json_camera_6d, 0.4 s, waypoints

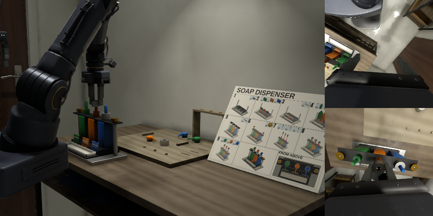R -256 -24 1468, -1 99 16, 81 10 -58, 35. L -642 -168 1436, -1 99 16, -93 -6 37, 110. Base. Camera 1192, 0 -99 -16
{"right": {"position": [-0.256, -0.024, 1.468], "rotation": [0.585, -0.127, 0.801, 0.811, 0.098, -0.577], "gripper": 0.035}, "left": {"position": [-0.642, -0.168, 1.436], "rotation": [-0.373, 0.145, -0.916, -0.928, -0.065, 0.367], "gripper": 0.110}, "base": [0.000, 0.000, 0.000]}

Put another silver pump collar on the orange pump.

{"right": {"position": [-0.257, -0.014, 1.469], "rotation": [0.585, -0.127, 0.801, 0.811, 0.098, -0.577], "gripper": 0.030}, "left": {"position": [-0.641, -0.168, 1.436], "rotation": [-0.373, 0.146, -0.916, -0.928, -0.065, 0.367], "gripper": 0.110}, "base": [0.000, 0.000, 0.001]}
